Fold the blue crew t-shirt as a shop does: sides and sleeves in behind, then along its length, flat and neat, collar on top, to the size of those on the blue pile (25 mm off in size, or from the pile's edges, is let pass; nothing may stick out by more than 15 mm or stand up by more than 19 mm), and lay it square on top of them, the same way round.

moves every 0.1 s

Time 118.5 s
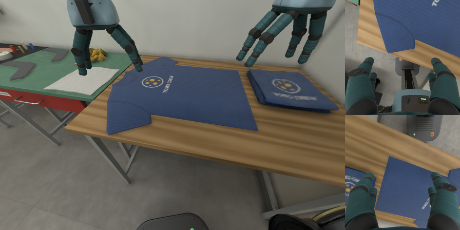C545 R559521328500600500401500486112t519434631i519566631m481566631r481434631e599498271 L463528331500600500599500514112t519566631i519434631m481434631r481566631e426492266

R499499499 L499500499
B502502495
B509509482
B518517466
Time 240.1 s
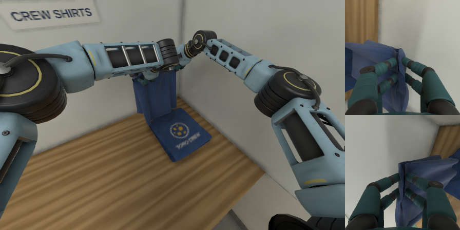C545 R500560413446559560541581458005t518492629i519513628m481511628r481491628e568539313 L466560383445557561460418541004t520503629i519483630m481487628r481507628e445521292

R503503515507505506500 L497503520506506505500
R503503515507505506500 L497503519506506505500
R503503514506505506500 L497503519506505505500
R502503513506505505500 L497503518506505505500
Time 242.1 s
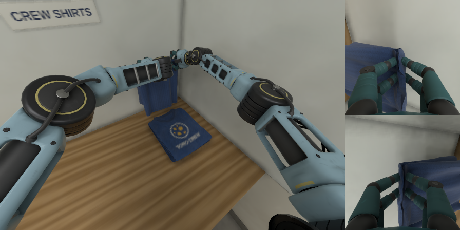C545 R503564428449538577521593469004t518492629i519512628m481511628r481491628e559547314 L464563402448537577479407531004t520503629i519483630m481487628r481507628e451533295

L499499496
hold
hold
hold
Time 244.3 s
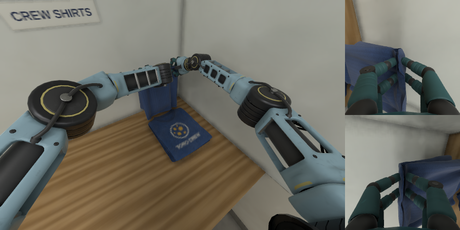C545 R504573427450544574525590463004t518492629i519512628m481511628r481491628e561549314 L465573400450544574475410537004t520503629i519483630m481487628r481507628e450536296

R507510486496500497500 L506511488495500497500
R508510484495500497500 L507510485495500497500
R509510482495500497500 L509510483495500497500
R511510480495500497500 L510509481495500497500
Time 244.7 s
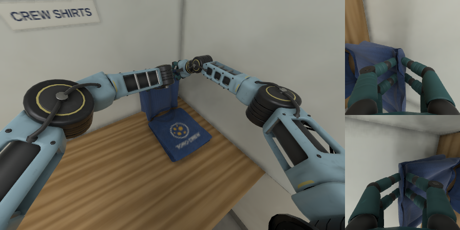C545 R506577423452549572528587459004t518492629i519512628m481511628r481491628e567549314 L467577397451550572472413541004t520503629i519483630m481487628r481507628e448535296

R512509479495500497500 L511509480495500496500
R512509478494500496500 L511510479495500496500
R512510478494500496500m500475486 L512510479494500496500
R512510479494500496500i500473485 L512510479494500497500
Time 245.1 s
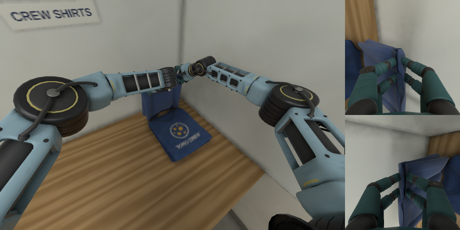C545 R510580417454555569531583454004t518492629i519513629m481511628r481491628e575547312 L471580391454556569469417546004t520503629i519483630m481487629r481506628e446534296

R512510479495500497500 L512510479494500497500
R511510480495499497500 L511511480495500497500i500531484
R510511481495499497500 L510511481495500497500
R510511483495500497500e510495496 L509511482495500497500
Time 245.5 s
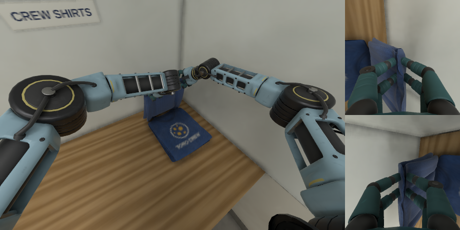C545 R514584411455560566534580450004t518492629i519513629m481511628r481491628e581546310 L475584385456561566466421551004t520503629i519483630m481487629r481506628e446533296

R509512483495500497500e509497497 L508512483495500497500
R509511484496500497500 L508511484496500497500i500531483
R509511484496500497500 L508511484496500497500
R509511484496500497500 L508511485496500497500
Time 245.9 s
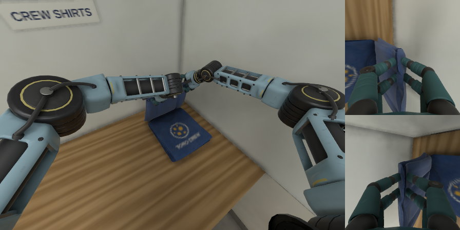C545 R517588406458565563537576446004t518492629i519513629m481511628r481491628e585545309 L478588380458565563464424554004t520503629i519482630m481487629r481506628e445534296

R508510485496500498500 L508511485496500497500
R508510486496500498500 L508510486
R507509487496500498500 L507509487497500498500
R507509487497500498500 L507509487497500498500
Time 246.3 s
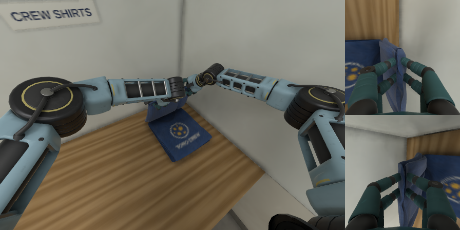C545 R520592402459568561538573443004t518493629i519513629m481511628r481491628e588545307 L481592376459569560462427557004t520502629i519482630m481487629r481506628e445534296

R506509487497500498500 L506509488497500498500
R506508488497500498500 L506508488497500498500
R506507489497500498500 L506508489497500498500
R505507490497500498500r500525485 L505507490497500498500
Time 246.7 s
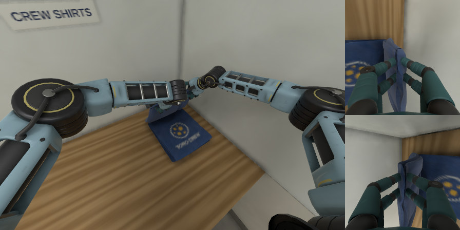C545 R522595399461571558540570441004t518493629i519513629m481511628r481491628e590546306 L483595373461571558460430559004t520502629i519482630m481486629r481506628e445535296

R504506491 L504506491
R503504493 L502504493498500499500
R501502496499500499500
R500500497m500474485
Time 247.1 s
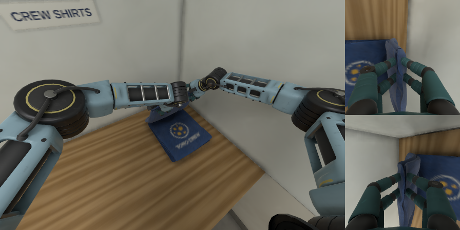C545 R523597397462573557541569440004t518493629i519513629m481512628r481492628e592546306 L484597371461573556459432561004t520502629i519482630m481486629r481506628e445536297

hold
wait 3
R499499498
R498499498
hold
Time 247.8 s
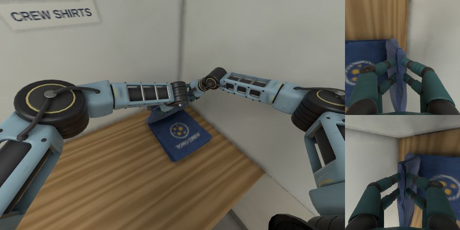C545 R523597397462573557541568440004t518493629i519513629m481512628r481492628e591546306 L484597371461573556459432561004t520502629i519482630m481486629r481506628e445536297

hold
hold
hold
Re500509501
R499498498e500520500 Le501501500
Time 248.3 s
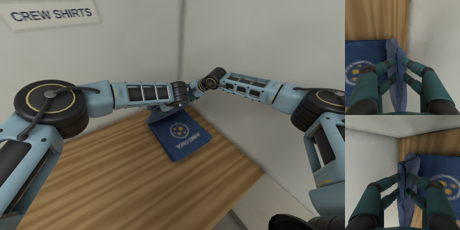C545 R523597397462573557541568440004t518493629i519513629m481512628r481492628e591546306 L484597371461573556459432561004t520502629i519482630m481486629r481506628e445536297

Re500529499
R499499498e498536498
Re495539498
Re493539497
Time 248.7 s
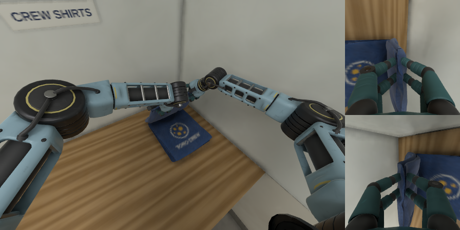C545 R523597397462573556542568440004t518493629i519513629m481512628r481492628e591556305 L484597371462573556459432561004t520502629i519482630m481486629r481506628e445536297

Re490538497
Re487538497
Re484538496
R501500499e482536496
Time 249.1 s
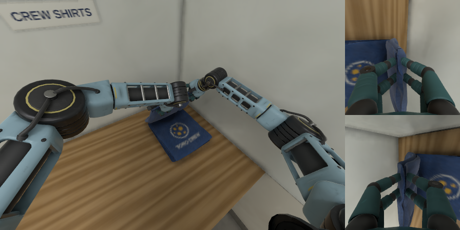C545 R523596397462573556542568440004t518493629i519513629m481512628r481492628e588568304 L484597371462573556459432561004t520502629i519482630m481486629r481506628e445536297

Re485526497
hold
hold
hold
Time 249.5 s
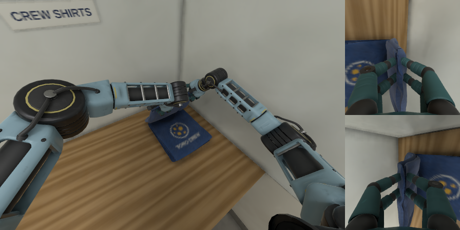C545 R523597397462573557541568440004t518493629i519513629m481512628r481492628e585574303 L484596371462573556459432561004t520502629i519482630m481486629r481506628e445536297

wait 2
R501502496 L501502496
R503505493499500500500 L503505493500500499500
R505508490 L505509490
R507510488498500499500 L506511488499500499500
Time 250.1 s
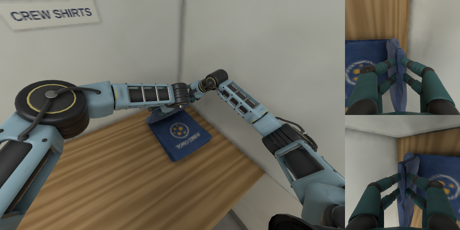C545 R524598395462573556541568439004t518493629i519513629m481512628r481492628e587575302 L485598370462574556459432561004t520502629i519482630m481486629r481506628e445536297

R507512486498500499500 L507512486
R508513486498500499500 L507513485498500499500
R508515485498500499500 L508515484498500498500
R509516484498500499500 L509516484
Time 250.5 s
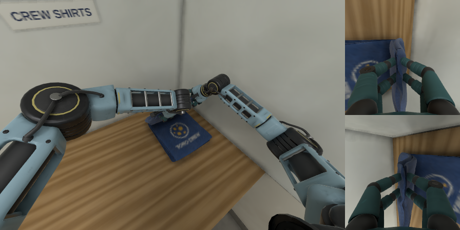C545 R527602391463575555542566438004t518493629i519513629m481512629r481492628e590577299 L488602366463575555458434562004t520502629i519482630m481486629r481506628e446538297

R510517483498500499500 L510517483498500498500
R510517482497500499500i500472484 L510517482498501498500
R511518482 L510518482498501498500
R510518482497500498500 L510519482497501498500
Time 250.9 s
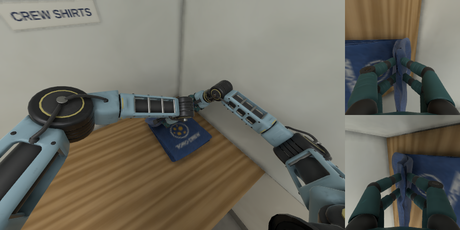C545 R530608386464576553543565437004t518493629i519513629m481512629r481492628e594578295 L491608361464576554457436563004t520502629i519482630m481486629r481506628e447540297

R510518482497500498500 L511519482
R510518483497500498500 L511518482497500498500
R510518483497500498500 L510518482
R510518484 L510518483497500498500
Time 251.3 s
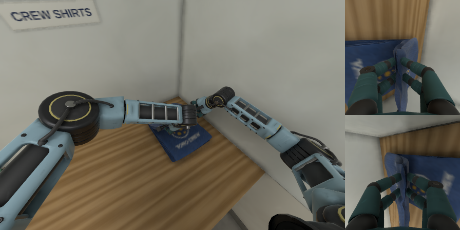C545 R534614381465579551544562435004t518493629i519513629m481512629r481492628e598580292 L495614355466579552456438565003t520502629i519482630m481486629r481506628e448543297

R509517484497500498500 L509517484497500498500
R509516485 L509516485
R508514486 L508515486498500498500
R507513487498500499500 L507513487498500499500
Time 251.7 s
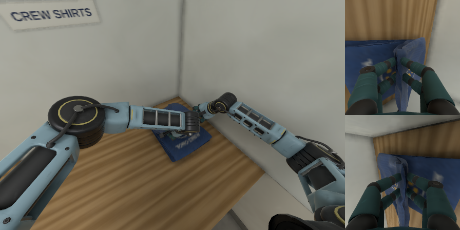C545 R536619377466580549545560434004t518493629i519514629m481512629r481492628e601580288 L498619351467580550455440566004t520502629i519482630m481486629r481506628e450546297

R507512488498500499500 L506512488498500499500
R505510489498500499500 L505510489498500499500
R503507492498500499500 L504507492
hold
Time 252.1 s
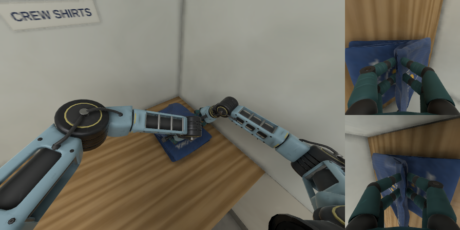C545 R538623374467582548545558432004t518493629i519514629m481512629r481492628e603580286 L500624348468582548454442568004t520502629i519482630m481486629r481505628e452548297

Lt499481489
hold
R500499499
Lm500527485
hold
hold
L499499499
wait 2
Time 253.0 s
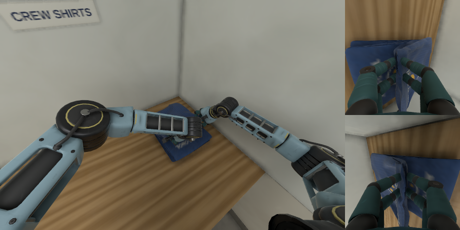C545 R539624374468582547546557432004t518493629i519514629m481512629r481492628e603580286 L500624347468582548454443568004t520502629i519482630m481486629r481505628e452548297

R500502498 L500502498
R501505497 L500504497
R502508495499500499500 L501507495499500499500
R503509494 L502508494
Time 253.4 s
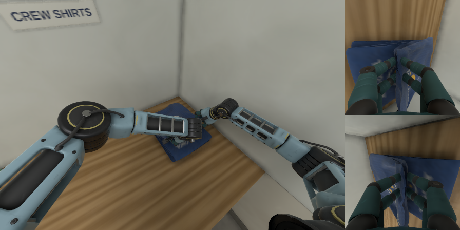C545 R539626373468582547546557432004t518493629i519514629m481512629r481492628e603581286 L501626347468582547454443568004t520502629i519482630m481486629r481505628e452549297

R503510493499500499500 L503510493498500499500
R504511492499500499500 L504511492
R504511492498500499500 L504512491498500498500
R505512491498499498500 L505512490
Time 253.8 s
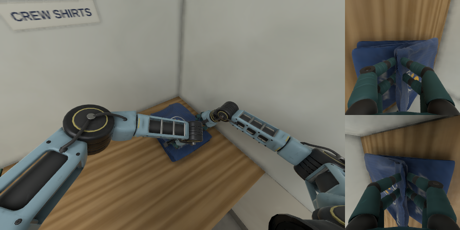C545 R541629371469583546547555431004t518493629i519514629m481512629r481492628e604581285 L502629345469583546453445569004t520502629i519482630m481486629r481505627e453551297

R505513490 L505512489498500498500
R505513490498500498500 L505512489
R506512489 L505513489498500499500
R506512489498500498500 L505513489498500499500
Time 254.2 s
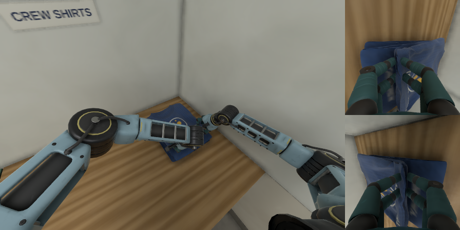C545 R543634368470585544548553430004t518493628i519514629m481512629r481492628e605581283 L504634342470585544452447570004t520502629i519482631m481486629r481505627e454554296

R506512489 L506512489498500498500i500533482
R505511489498500499500 L506511489498500498500
R505510489498500499500 L506511489498500498500
R506510489498500499500 L505510489498500499500
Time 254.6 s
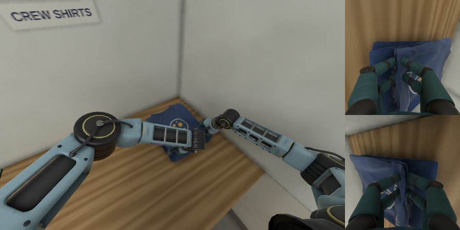C545 R545638365471586542549551429004t518493628i519514629m481512629r481492628e607581281 L506638339471586542451449571004t520501629i519481631m481486629r481505627e456556296

R506509490498500499500 L505509489498500499500e503512498
R505508490498500499500 L505508490498500499500e500513497
R505507491498500499500 L504506491
R504506492 L503505492499500499500
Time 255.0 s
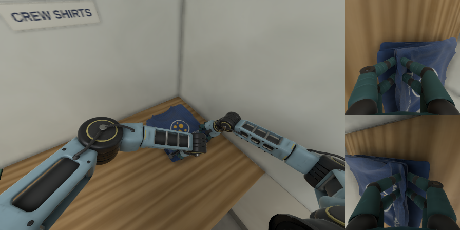C545 R546641362472587541549550428004t518494628i519514629m481512629r481492628e608581280 L508640336472587541451451572004t520501629i519481631m481486629r481505627e456560295

R503503494499500499500 L502503494
R501501496
hold
L500500498
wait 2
Rt500515492i500475486m500476487r500521488 Lt499485491i500529485m500524487r500481488
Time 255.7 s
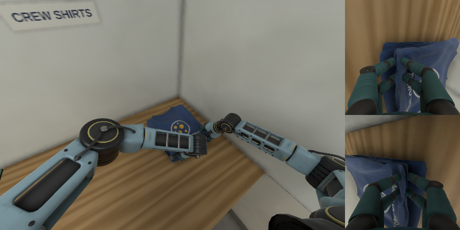C545 R547642361472587540550549428004t518494628i519514629m481512629r481492628e608581279 L509642335472587540451451572004t520501629i519481631m481486629r481505627e457561295

Rt500500499i500490495m500492496r500505497 Lt499502499i500515494m500509496r500497498
Rt500483502i500509501m500511501r500485502 Lt499521502i500496499m500491501r500517503
Rt500477503i500516502m500517502r500478503 Lt499523502i500488501m500484502r500524504
Rt501478502i500518502m500518502r500478503 Lt499525501i500484502m500482502r500524503
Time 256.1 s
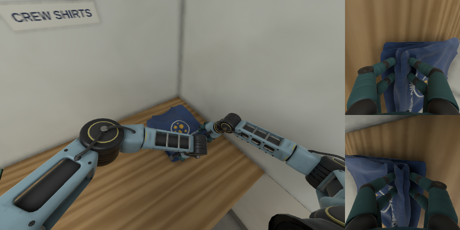C545 R547642361472587540550549428032t518475631i519523631m481524631r481477630e608581279 L509642335472587540451451572030t519522631i519476631m481476631r481522631e456561295

Rt500489500i500511501m500511501r500487501 Lt500514500i500490501m500489501r500515501
Rt500498500i500504500m500504500r500496500 Lt500505500i500496500m500496500r500505500
hold
Rt500501500i500498500m500498500r500502500 Li500502500m500502500r500498500
Rt500504499i500492499m500492499r500507499 Lt500496500i500508499m500507499r500493499
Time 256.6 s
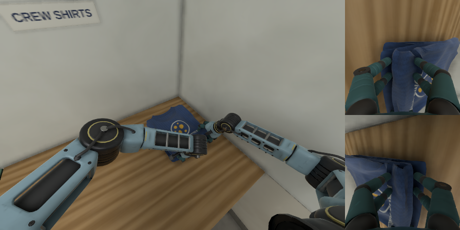C545 R547642361472587540550548428044t518470631i519529631m481529631r481470631e608581279 L509642335472587540450451572044t519531631i519470631m481470631r481530631e456561295

Rt500506499i500489498m500489498r500510498 Lt500493499i500513498m500512498r500488498
Ri500493499m500493499r500507499 Li500509498m500509498r500491498
Li500505499m500505499r500495499
Lt500498500m500502500r500498500
Li500500501m500500501r500500501
Rm500500501r500500501 Li500499501m500499501r500501501
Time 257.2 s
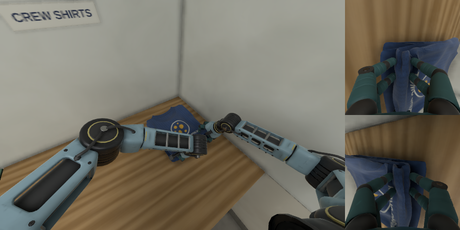C545 R547642361472587540550548428030t518475630i519521630m481522630r481478630e608581279 L509642335472587540450451572027t519523630i519480630m481479630r481521630e456561295

R500499498i500501501m500501501r500499501 L500500498
R501499496499500499500t500500501 L501499496499500499500
R503499494498500498500 L503499494498500498500
R504499492497500498500 L504499492497500498500
R504499491497500497500t500501500 L504499491496500497500r500501500
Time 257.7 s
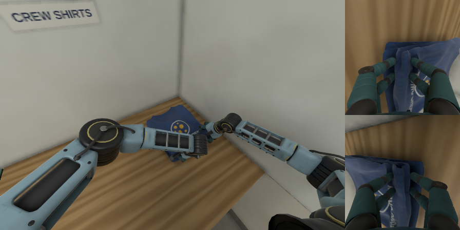C545 R548642360474588538550547427031t518475631i519522631m481522631r481477631e609581279 L510642334474588539450453573027t519523630i519479630m481479630r481521630e456561295

R504498491496500497500i500499500 L504499490496500497500i500499500
R505498490496500497500 L505499490496500497500t500501501m500499501
R505498490495500497500 L505498490496500497500
R506498489495500497500 L506498489495500497500
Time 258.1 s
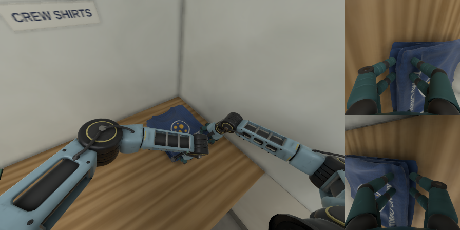C545 R550642357476591535552542425030t518476631i519522631m481522631r481477631e610580279 L511641331476591535449458575029t519524631i519479631m481478631r481522630e456561295

R506497489495500496500m500499500 L506498488495500496500
R506497489495500496500 L506498488495500496500t500499500
R506497488495500496500 L506497488495500496500
R506496488495500496500 L506496488495500496500
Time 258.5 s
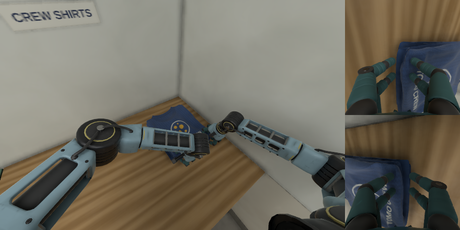C545 R552641354480593530553536423030t518476631i519522631m481522631r481477631e610578278 L514641327480593530447464577029t519523631i519479631m481478631r481522630e455561295

R506494488495500497500r500501500 L506496488495500497500m500501500
R506491487 L506492487496500497500i500501501
R506486487497500498500t500494500i500509500m500509500r500493500 L506487487
R505482487 L505482487
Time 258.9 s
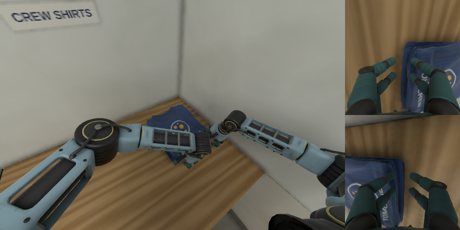C545 R554639350483595525554531422033t518474631i519523631m481523631r481476631e612576277 L516639323483595525446470578028t519523631i519479631m481478631r481522630e454561295

R504479489i500507500m500507500 L504479489t500507500i500491500m500491500r500508501
R502477491 L502477491
R501476493500500501500 L501476494m500493500
R500475495501500501500 L500475495501500501500r500503500
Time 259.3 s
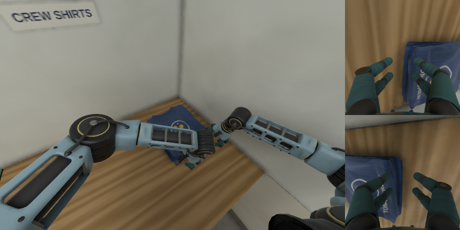C545 R556632347483595525554530421044t518470631i519530631m481530631r481470631e615572276 L517632321484595525446470578042t519530631i519471631m481471631r481529631e453558296

R499474496502500501500 L499475495
R499474496 L499474496502500502500
R499474497501500501500 L499474497
R499474497501500501500 L498475497
